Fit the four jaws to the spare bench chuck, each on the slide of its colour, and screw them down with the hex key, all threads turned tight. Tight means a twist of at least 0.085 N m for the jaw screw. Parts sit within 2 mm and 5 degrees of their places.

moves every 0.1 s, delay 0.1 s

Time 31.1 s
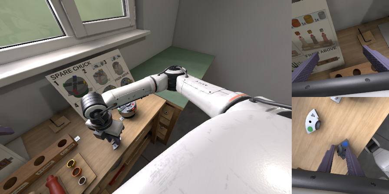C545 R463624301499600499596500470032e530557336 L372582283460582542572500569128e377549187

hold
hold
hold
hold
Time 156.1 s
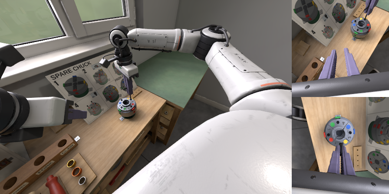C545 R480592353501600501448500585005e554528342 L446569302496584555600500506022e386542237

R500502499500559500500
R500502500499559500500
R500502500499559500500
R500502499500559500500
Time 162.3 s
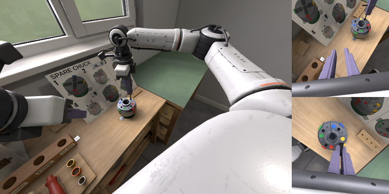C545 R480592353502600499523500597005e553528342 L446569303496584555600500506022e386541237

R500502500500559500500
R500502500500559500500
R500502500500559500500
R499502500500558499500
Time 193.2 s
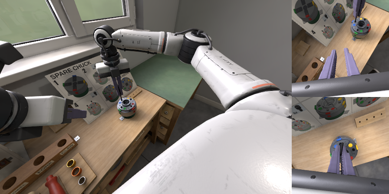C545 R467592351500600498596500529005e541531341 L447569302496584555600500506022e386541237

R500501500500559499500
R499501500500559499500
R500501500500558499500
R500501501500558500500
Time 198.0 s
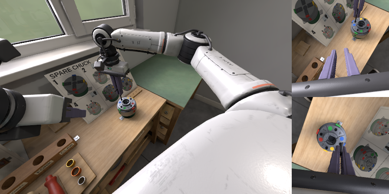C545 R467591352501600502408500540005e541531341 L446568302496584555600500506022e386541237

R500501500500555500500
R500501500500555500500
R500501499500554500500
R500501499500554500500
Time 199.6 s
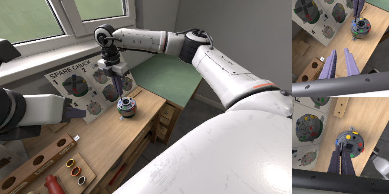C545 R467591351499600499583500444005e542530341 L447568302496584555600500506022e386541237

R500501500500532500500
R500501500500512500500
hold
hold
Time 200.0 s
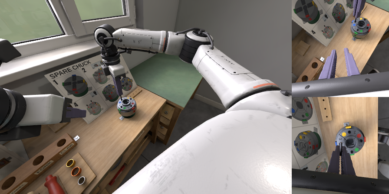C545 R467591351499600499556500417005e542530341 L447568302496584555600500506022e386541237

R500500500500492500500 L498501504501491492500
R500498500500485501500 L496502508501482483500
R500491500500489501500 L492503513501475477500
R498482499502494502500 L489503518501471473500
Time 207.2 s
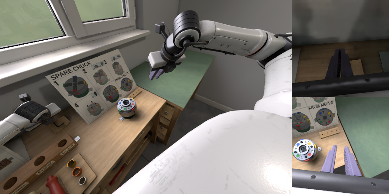C545 R512572361478584550592500540022e600529326 L365624332447577536555499584004e389564234

L501502500
hold
hold
L500501500500500500520
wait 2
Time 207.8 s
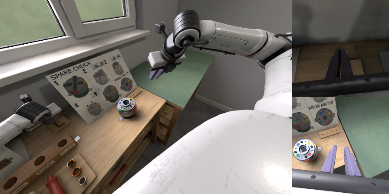C545 R512572361478584550592500540022e600529326 L365624332446577536555499584004e390564234

L500501500
hold
hold
L500491500
L501480499
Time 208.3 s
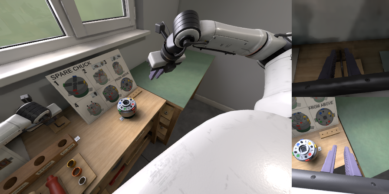C545 R512572361478584550592500540022e600529326 L365624332447577536555499584024e390564234

L506464495501502498500
L512453490502505496500
L518454480504509494500
L523462471505512493500
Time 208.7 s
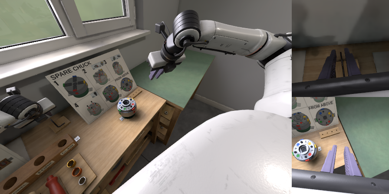C545 R512572361478584549591500540022e600529326 L368610330450577539558496581024e386559230

L525477460502514495500
L527489453497515498500
L527496451494514501500e492489458
L525497454493512503500e495488466
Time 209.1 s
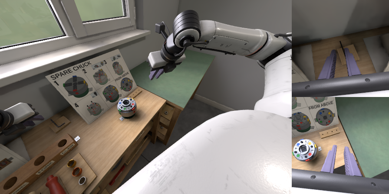C545 R512572361478584549591500540022e600529326 L379599313464579550573490568024e378555210

L520497463493510503500e497490475
L514497473494508502500
L508499485
hold
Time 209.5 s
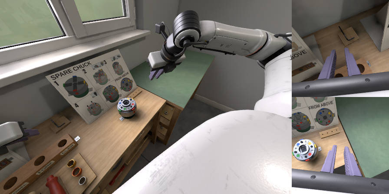C545 R512572361478584549592500540022e600529326 L387597298468581549582498558024e376551197

L500501499499501500500
hold
L500500500500500500500
hold
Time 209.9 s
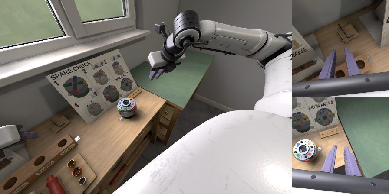C545 R512572361478584550592500540022e600529326 L388597296468582548584500555024e376550196

hold
hold
hold
hold
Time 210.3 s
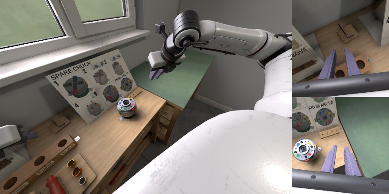C545 R512572361478584550592500540022e600529326 L388597296468582548583500555024e376550196

hold
hold
hold
hold
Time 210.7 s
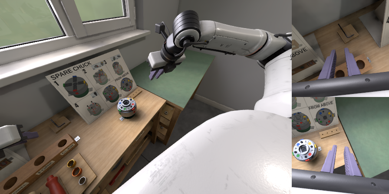C545 R512572361478584550592500540022e600529326 L388597296468582548583500555024e376550196

done
